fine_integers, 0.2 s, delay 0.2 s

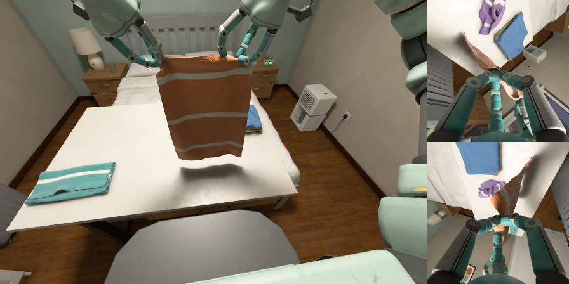R 516 -127 1285, 33 25 -91, -86 47 -18, 20, tips 0 -1 145, 7 10 141, -36 20 146. L 514 77 1284, 32 -38 -87, 94 1 34, 0, tips 0 10 148, 5 -2 148, -3 -7 146. Base. Head -8 48. Camera 106 -2 1432, 66 -10 -75, -14 -99 1
51553,-12693,128457,-14256,23110,637,2013,0,-58,14488,725,1009,14121,-3579,2041,14635,51369,7720,128438,19114,18005,-334,0,0,991,14797,498,-233,14759,-287,-710,14644,0,0,0,-1402,8363

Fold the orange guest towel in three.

51320,-13853,128449,-14212,23075,709,3680,0,2273,12606,-1362,-769,12371,-3591,2037,14628,51125,6557,128605,19160,18016,-249,4268,0,-2169,12536,-2931,1697,11329,2845,1629,11459,-1224,-8082,62,-1419,8360
